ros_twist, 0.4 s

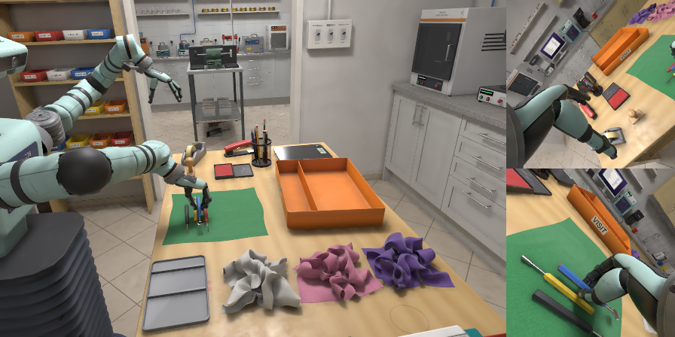R 565 0 943, 5 0 -100, 100 -4 5, 8, tips 12 27 105, 17 46 106, 3 48 105. L 463 317 1196, 0 0 -100, -100 0 0, 81, tips 13 10 103, 18 -89 104, 3 -90 105. Base. Camera 625 -868 1448, 11 90 -41, 99 -13 -3

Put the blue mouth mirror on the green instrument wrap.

right_twist: {linear: {x: -0.002, y: 0.000, z: -0.015}, angular: {x: 0.00, y: -0.03, z: 0.02}}
right_gripper: {position: 0.000}
right_thumb: {thumb_x: 0.000, thumb_y: 0.000, thumb_z: 0.000}
right_index: {index_x: 0.000, index_y: 0.000, index_z: 0.000}
right_middle: {middle_x: 0.000, middle_y: 0.000, middle_z: 0.000}
left_twist: {linear: {x: 0.000, y: 0.000, z: 0.000}, angular: {x: 0.00, y: 0.00, z: 0.00}}
left_gripper: {position: 0.081}
left_thumb: {thumb_x: 0.000, thumb_y: 0.000, thumb_z: 0.000}
left_index: {index_x: 0.000, index_y: 0.000, index_z: 0.000}
left_middle: {middle_x: 0.000, middle_y: 0.000, middle_z: 0.000}
cmd_vel: {linear: {x: 0.000, y: 0.000}, angular: {z: 0.000}}
